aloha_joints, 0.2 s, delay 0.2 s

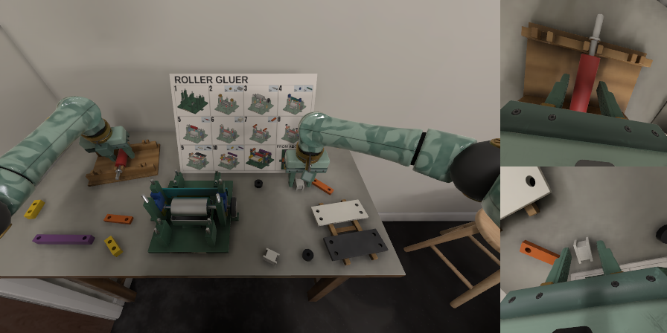R joints 84 27 -94 77 106 -91 79, 555 -155 18, 0 0 -100, 0 100 0, 44. L joints 65 38 -45 56 79 -93 -132, 647 421 43, 25 5 -97, 23 -97 0, 47. Torso joints 283. Base. Head 0 49. Camera 167 0 535, 66 0 -75, 0 -100 0
[1.139, 0.666, -0.785, 0.975, 1.376, -1.616, -2.310, 0.43, 1.471, 0.468, -1.646, 1.347, 1.842, -1.587, 1.387, 0.40, 0.283, 0.000, 0.000, 0.000, -0.002, 0.849]

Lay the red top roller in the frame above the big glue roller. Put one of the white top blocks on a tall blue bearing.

[1.139, 0.666, -0.785, 0.975, 1.376, -1.616, -2.310, 0.11, 1.471, 0.470, -1.647, 1.353, 1.837, -1.585, 1.391, 0.07, 0.283, 0.000, 0.000, 0.000, -0.003, 0.849]
